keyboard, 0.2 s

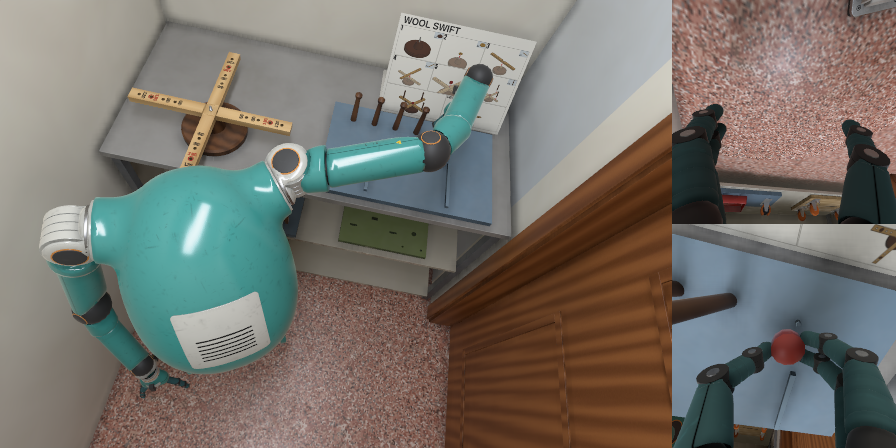R 462 994 810, 0 100 1, 100 0 9, 26, tips 0 -19 144, 12 25 145, -12 22 146. L -429 1640 102, 10 96 -24, 99 -7 16, 126, tips 0 75 145, 12 -74 147, -12 -74 147. Base. Camera 1873, 10 90 43, 99 -11 0

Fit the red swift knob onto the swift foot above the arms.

R> r28 q5 x16
